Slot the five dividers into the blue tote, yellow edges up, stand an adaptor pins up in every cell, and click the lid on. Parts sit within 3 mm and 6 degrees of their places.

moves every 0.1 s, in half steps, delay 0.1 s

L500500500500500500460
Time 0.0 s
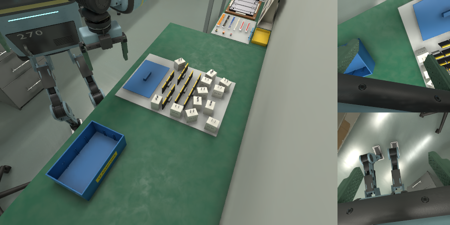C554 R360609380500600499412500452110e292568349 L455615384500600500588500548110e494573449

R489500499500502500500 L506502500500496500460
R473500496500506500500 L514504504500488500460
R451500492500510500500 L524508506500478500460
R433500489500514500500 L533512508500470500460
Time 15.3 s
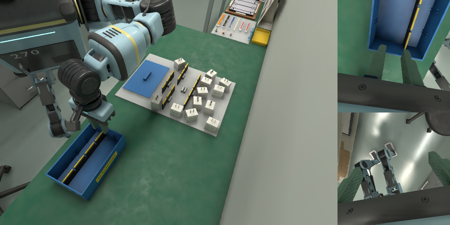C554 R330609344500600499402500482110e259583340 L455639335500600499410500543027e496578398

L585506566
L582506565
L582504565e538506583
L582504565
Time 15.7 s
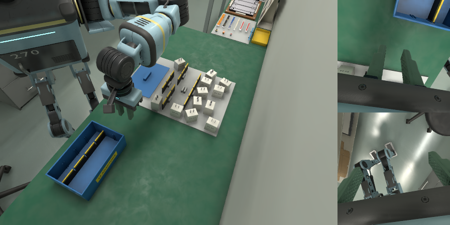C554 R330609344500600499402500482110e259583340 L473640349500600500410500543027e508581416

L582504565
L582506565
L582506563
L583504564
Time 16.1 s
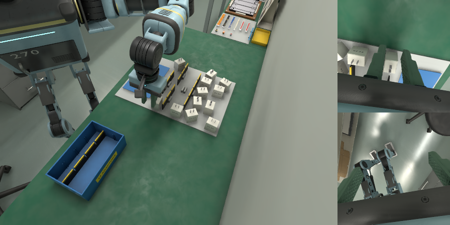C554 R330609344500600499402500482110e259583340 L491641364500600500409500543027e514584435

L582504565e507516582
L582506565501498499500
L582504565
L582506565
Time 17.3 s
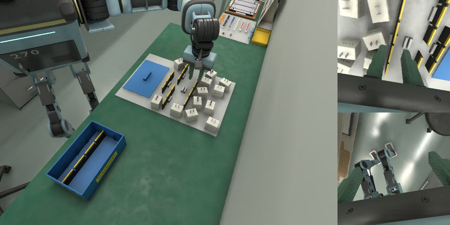C554 R330609344500600499402500482110e259583340 L534643397500600500409500542027e514595471

hold
L501518507500500500487
L503538514
L502558520
L502564517
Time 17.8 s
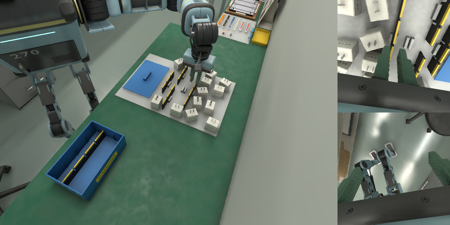C554 R330609344500600499402500482110e259583340 L534649399501600501409500542014e513596473

L503560511
L500548506
L499538501
L499548501
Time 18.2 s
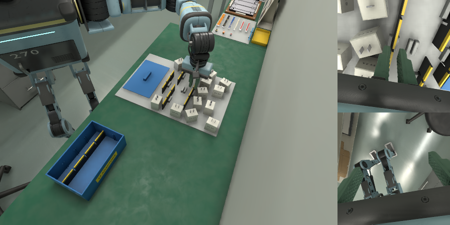C554 R329609344500600499402500482110e259583340 L534658401502600500409502542013e513598475

L501550501
L501550501504500507487
hold
L501550504
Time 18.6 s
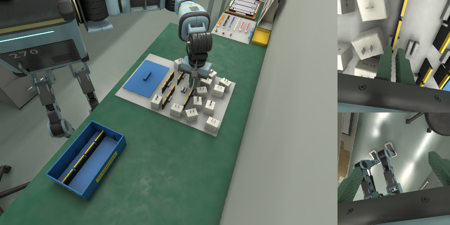C554 R329609345500600499402500482110e259583340 L534658400503600499409504542000e513598475

hold
L511546512504498504500
hold
hold
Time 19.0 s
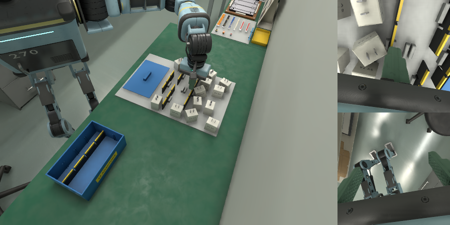C554 R329609344500600499402500482110e259583340 L532658400502600499410502543000e513598475

hold
L514546512506498503514
hold
hold
hold
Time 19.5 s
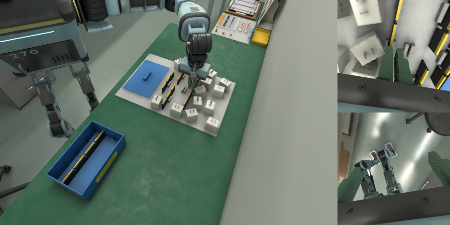C554 R328609344500600499402500482110e259583340 L532658401501600499410501543011e513598475

hold
hold
hold
hold
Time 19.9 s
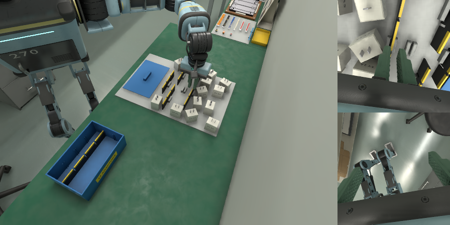C554 R329609345500600499402500482110e259583340 L533658401502600499409503542012e513599476

L507530504
L507510504
L506476503
L500440500503500503513
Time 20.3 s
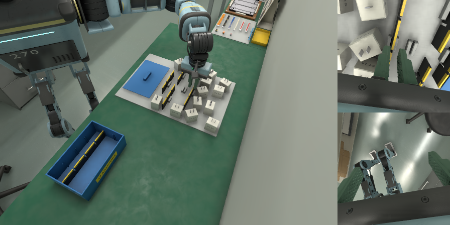C554 R330609344500600499402500482110e259583340 L534658401502600500409502542014e513599475

L496416496500500500500
L496422493
L498462483
L498498477
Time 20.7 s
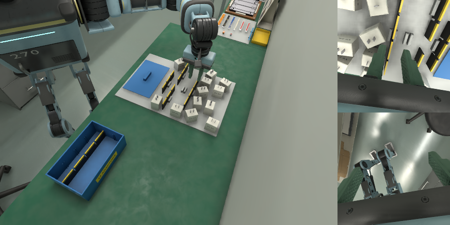C554 R330609344500600499402500482110e259583340 L534643400501600500409501542027e513597474

L496510484
hold
L500502500
hold
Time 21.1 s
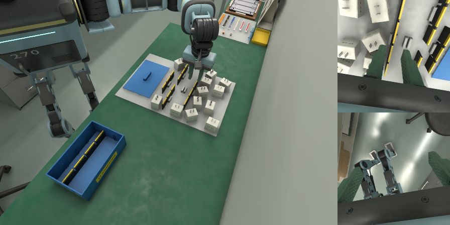C554 R330609344500600499402500482110e259583340 L533643397501600501409500542027e514596471

hold
L500500500
L500510503500500500487
L501528510
L504548516
